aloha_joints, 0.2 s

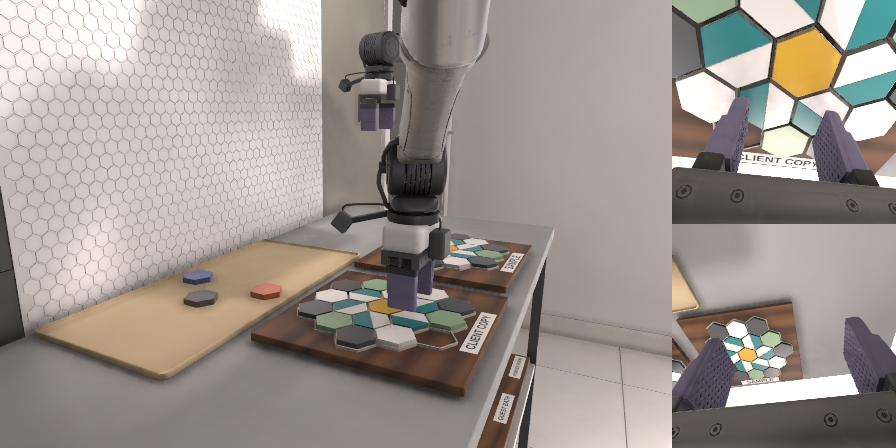R joints 14 57 -64 137 35 -88 71, 230 -231 265, 0 0 -100, 0 -100 0, 94. L joints -40 43 -47 106 -8 -50 65, -35 261 58, 0 0 -100, 0 -100 0, 57. Torso joints 679. Base. Camera -243 872 309, 46 -86 -23, -88 -47 0
[-0.697, 0.752, -0.816, 1.853, -0.144, -0.881, 1.130, 0.60, 0.246, 0.989, -1.118, 2.384, 0.610, -1.531, 1.244, 1.00, 0.679, 0.000, 0.000, 0.000]

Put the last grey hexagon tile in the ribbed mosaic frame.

[-0.584, 0.791, -0.824, 1.871, -0.003, -0.924, 1.069, 0.60, 0.246, 0.989, -1.118, 2.385, 0.611, -1.531, 1.245, 1.00, 0.678, 0.000, 0.000, 0.000]
